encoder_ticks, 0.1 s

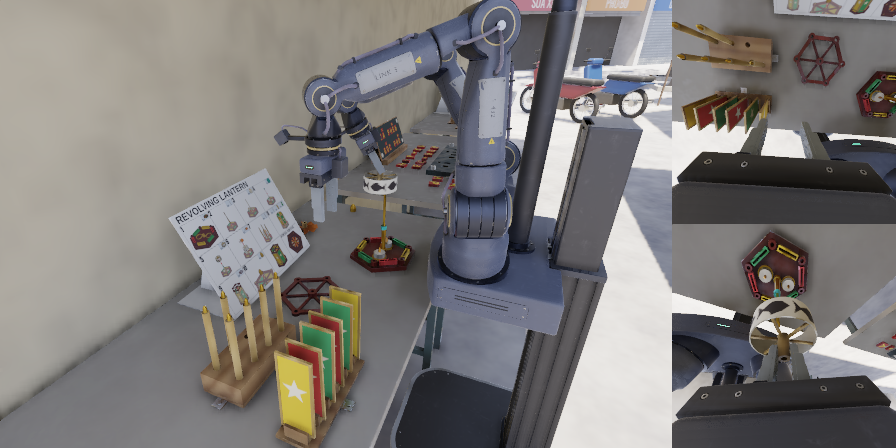R joints -18 39 21 85 -21 100 19, 368 -56 1117, -42 -24 -88, 49 -87 0, 16. L joints -76 24 -109 106 6 71 -34, 342 349 1148, 0 0 -100, -1 -100 0, 46. Torso joints 585. Base. Camera 8 988 1460, 40 -81 -43, -90 -43 -2
1840,2494,2282,3015,1806,3188,2263,16,1184,2318,809,3249,2115,2857,1660,46,585,0,0,2048

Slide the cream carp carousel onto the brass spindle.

1834,2518,2279,3027,1805,3151,2277,0,1184,2318,808,3249,2115,2857,1660,46,585,0,0,2048
